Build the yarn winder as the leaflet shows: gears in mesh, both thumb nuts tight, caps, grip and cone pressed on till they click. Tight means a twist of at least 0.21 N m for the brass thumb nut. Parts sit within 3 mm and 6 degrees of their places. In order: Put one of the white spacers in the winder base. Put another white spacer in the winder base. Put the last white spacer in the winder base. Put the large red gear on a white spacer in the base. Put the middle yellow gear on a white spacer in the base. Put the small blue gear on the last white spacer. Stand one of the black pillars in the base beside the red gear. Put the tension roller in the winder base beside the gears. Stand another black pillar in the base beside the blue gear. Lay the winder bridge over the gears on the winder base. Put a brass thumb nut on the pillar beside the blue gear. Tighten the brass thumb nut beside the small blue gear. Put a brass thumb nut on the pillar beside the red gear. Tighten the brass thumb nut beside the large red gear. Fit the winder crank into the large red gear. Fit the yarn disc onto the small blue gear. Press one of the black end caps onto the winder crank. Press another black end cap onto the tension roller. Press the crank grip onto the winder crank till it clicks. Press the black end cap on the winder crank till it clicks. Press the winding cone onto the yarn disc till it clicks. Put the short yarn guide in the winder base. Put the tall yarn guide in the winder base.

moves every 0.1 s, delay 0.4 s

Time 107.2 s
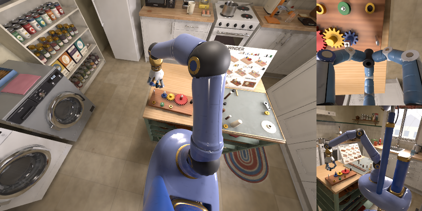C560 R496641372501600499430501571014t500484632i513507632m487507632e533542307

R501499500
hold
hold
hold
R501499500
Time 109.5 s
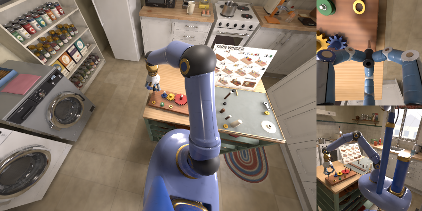C560 R493651373501600500429501571014t500484632i513507632m487507632e529548312

R500518500
R500509500
Rt500512492i483491487m517490486
Rt500504497i494497496m507496496
Rt500499500i500500501m500500501
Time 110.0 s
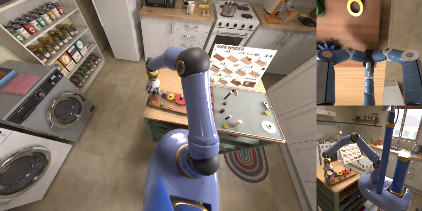C560 R493662373501600500429501571014t500484632i513507632m487507632e527552317

Rt500498500i501501500m499501500
Rt500498500i502501500m498501500
Rt500498499i502501499m498501499
Rt500496500i505503500m496503500
hold
Rt500498501
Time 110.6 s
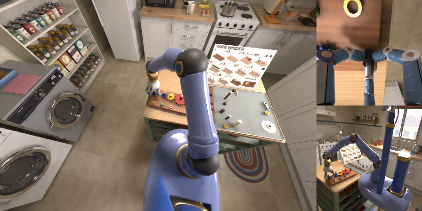C560 R493665373501600500429501571017t500482632i514508632m486508632e527553318

hold
Rm499500500
hold
hold
R500492499
R500482499
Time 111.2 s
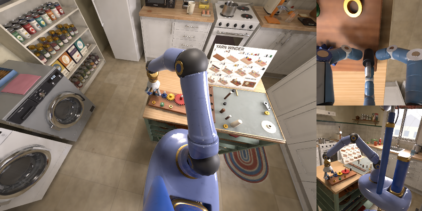C560 R493665373501600500429501571027t500478632i519511632m481511632e527553318

R501470500
R501462500
R500466500
R499475500
R499487500
hold
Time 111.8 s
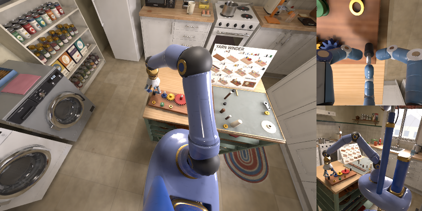C560 R493656373501600500429500571028t500478632i519511632m481511632e528550315

hold
hold
hold
hold
hold
hold
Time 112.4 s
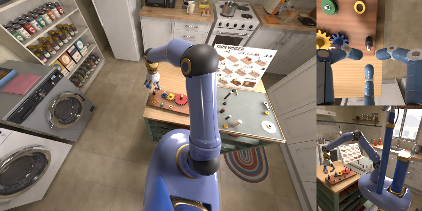C560 R493647373501600500429501571028t500478632i519511632m481511632e529546311

R500500500t500497503i502501503m498501503
Rt500485511i513508511m487508511
Rt500464516i532519516m468519516
Rt500451511i544526511m456526511
Rt500457503i539522503m461522503
Rt500474498i523513498
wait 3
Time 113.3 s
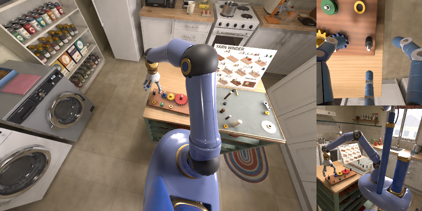C560 R493647373501600500429501571113t500435649i556532649m445532649e529546311

R504495499500500501500t500508500i496498500m504498500
R510490498500499501500t500513500i491495500m509495500
R522488496500496501500i491495499m509495499
R533490495500494500500t500508499i491495499m509495499
R544493493499493500500t500505499i491495499m509495499
R550497492499492500500t500505500i490494500m510494500
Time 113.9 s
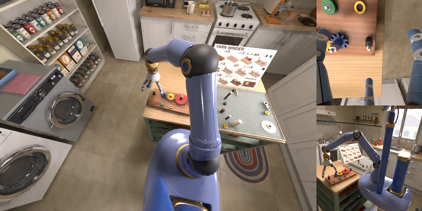C560 R493647373501600500429501571142t500418647i570541647m429540647e530546311

R554500492500491500500t500505500i489494500m511494500
R554501492500491500500t500507500i489494500m511494500
R552502491499492499500t500508500i489494500m511494500
R552503491499492499500t500508500i490494500m510494500
R553503492500491499500t500508500i496497500m504497500
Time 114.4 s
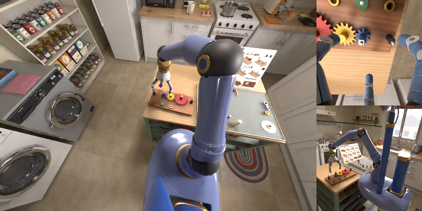C560 R511642370499600500422500563111t500435646i554531646m446531646e540540305

R554502492500491500500t500508500i496497500m504498500
R553503491500491500500t500509500
R552503492500491499500t500504500i498499500m502499500
R553503492500491499500t500505500
R553502492499492499500t500502500i496498500m504498500
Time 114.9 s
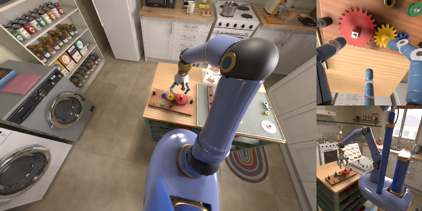C560 R539644366499600500413499549081t500446647i540523646m460523647e551536299

R553503491500492499500t500507499i490494498m510494498
R553504491500491499500t500502500i498499500m502499500
R552506491500491500500i503502500m497502500
R551509492500492500500
R545514493500493499500
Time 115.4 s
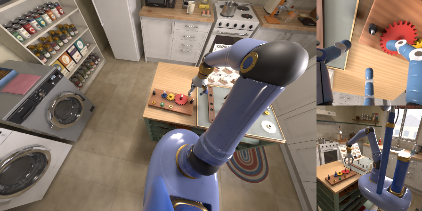C560 R567645362499600500406499535071t500455647i537521647m463522647e561536295

R536518494500494499500
R523518497500496499500
R512515498
R504509499
hold
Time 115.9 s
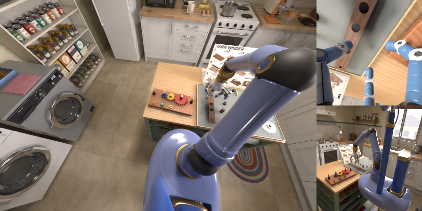C560 R593649358499600500402499520069t500457647i537521646m463521646e572539295

hold
hold
R500507501
R500516501
R501525501
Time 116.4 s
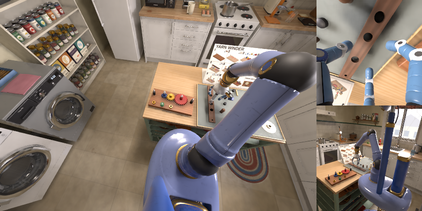C560 R600656357500600500401500517069t500457647i537521646m463522646e577542297

R500528500
R500524499
R500517499
R500508500
R500502500
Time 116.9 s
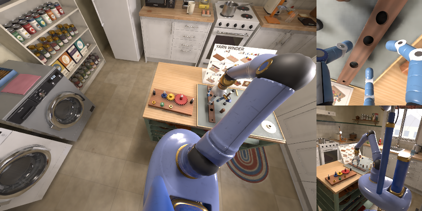C560 R600662357500600500401500517069t500457647i537521646m463522646e578545300

hold
Rt500503500i498499500m502499500
Rt500505500i496498500m504497500
Rt500505500
R500500500t500505500i496498500m504498500
Rt500505500i496498500m504498500
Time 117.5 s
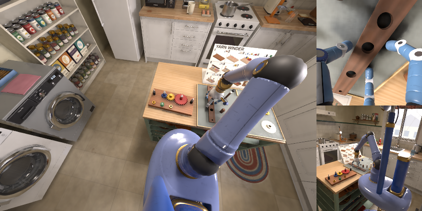C560 R600669357500600500401500517069t500457647i537521646m463522646e580548303

Rt500501500i496498500m504498500
Rt500501499i500499500m500499500
Rt500508498i493495498m507495498
Rt500515496i486490495m514490495
Rt500519495i481488493m519488493
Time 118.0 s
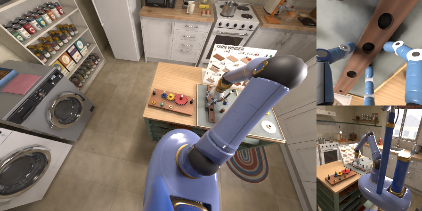C560 R600669357500600500401500517059t500463647i532519646m468519646e580548303

Rt500518494i486488494m514488494
Rt500520494i487489495m513488494
Rt500519494i491489496
Rm508489496
hold
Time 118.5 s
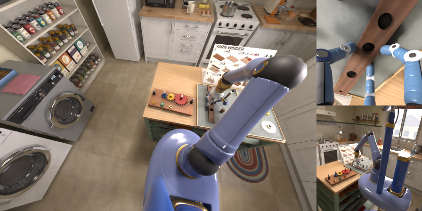C560 R600669357500600500401500517046t500465646i523517644m477517644e580548303

Ri494490496m506490496
Rt500512497i500493499m500493499
Rt500502499i511499502m489499502
Rt500494500i519503503m481503503
Rt500493501i520504504m479504504
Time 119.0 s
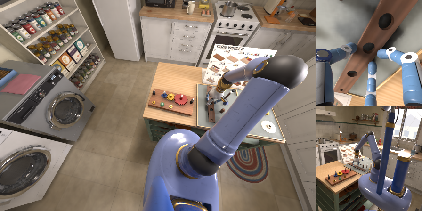C560 R600669357500600500401500517038t500466646i516517643m484517643e580548303

Rt500493500i517505502m483505502
Rt500497500i512503501m490503501
Ri503500500m498500500
R500500500t500501500i498499500m502499500
R500502500i496499500m503499500
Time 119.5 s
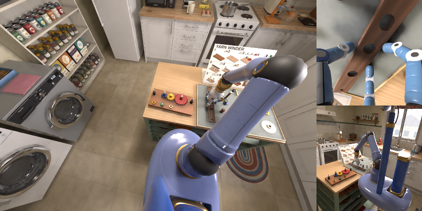C560 R600669357500600500401500517062t500460647i533520646m467520646e580548303

R500504500
hold
hold
Ri499499500
hold
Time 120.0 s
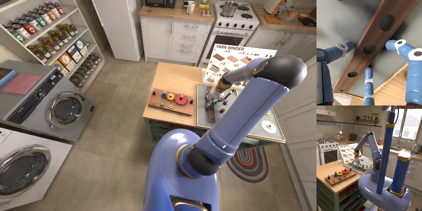C560 R600670357500600500401500517069t500459646i537521647m463521647e580549304

R499500500500500496500i498499500
R498499501499500492500
R497499501498500490500m501499500
R497499501498500490500
R499499500499500493500
Rm501500500
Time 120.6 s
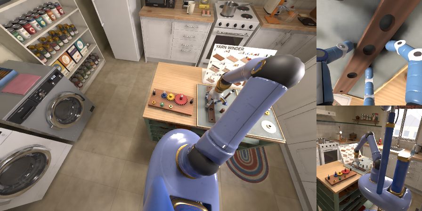C560 R600670357502600500401502517067t500459646i536521647m464521647e579549304

hold
hold
Rt500502500i497498500m502499500
Rt500505500i496497500m504497500
Ri496497500
